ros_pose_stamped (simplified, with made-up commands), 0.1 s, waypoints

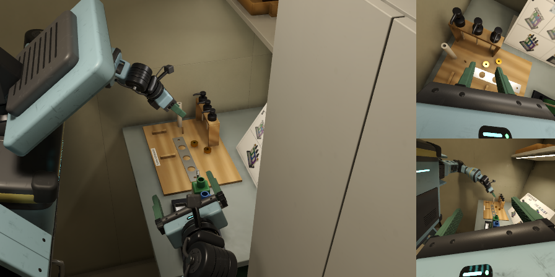R 370 -91 410, -8 99 -7, 94 10 34, 110. L 436 552 176, 61 19 -77, 30 -95 0, 44. Base. Camera 282 -795 1081, 15 78 -60, 98 -17 2
right_pose: {position: {x: 0.3698, y: -0.0913, z: 0.4100}, orientation: {x: -0.396, y: -0.614, z: -0.541, w: 0.416}}
right_gripper: {position: 0.1100}
left_pose: {position: {x: 0.4360, y: 0.5517, z: 0.1761}, orientation: {x: -0.929, y: -0.144, z: -0.337, w: 0.050}}
left_gripper: {position: 0.0445}
base: {forward: 0.0000, left: 0.0000, turn_left: 0.000}

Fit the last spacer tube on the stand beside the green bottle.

right_pose: {position: {x: 0.3700, y: -0.0907, z: 0.4097}, orientation: {x: -0.397, y: -0.614, z: -0.540, w: 0.417}}
left_pose: {position: {x: 0.4370, y: 0.5871, z: 0.1707}, orientation: {x: -0.932, y: -0.114, z: -0.341, w: 0.041}}
base: {forward: -0.0001, left: 0.0002, turn_left: 0.000}
